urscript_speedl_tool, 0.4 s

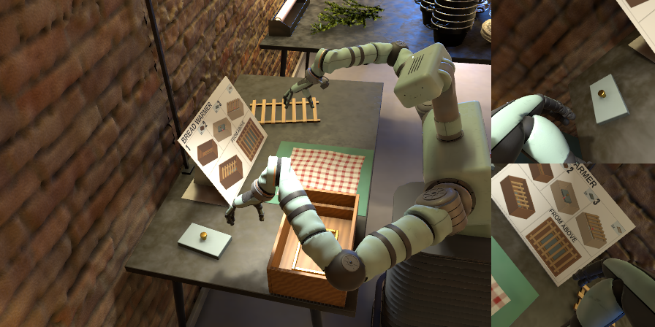R 114 919 1430, 0 100 -1, -98 1 18, 81, tips 13 -9 104, 18 87 105, 3 87 105. L -83 917 867, 1 100 0, 100 -1 -1, 69, tips 13 0 105, 18 -80 106, 4 -82 105. Base. Camera 1868, -6 64 77, 100 9 0

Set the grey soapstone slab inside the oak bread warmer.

speedl(in_tool([-0.208, 0.066, 0.087, -0.01, -0.01, -0.12]), a=5) # right
rq_move(0) # right
set_thumb([0.000, 0.002, 0.001]) # right
set_index([0.000, -0.002, -0.001]) # right
set_middle([0.000, -0.002, 0.000]) # right
speedl(in_tool([0.074, -0.160, 0.073, -0.01, 0.00, -0.36]), a=5) # left
rq_move(85) # left
set_thumb([0.000, -0.016, 0.000]) # left
set_index([0.000, 0.019, 0.000]) # left
set_middle([0.000, 0.014, 0.000]) # left
set_base([0.000, 0.000, 0.000])
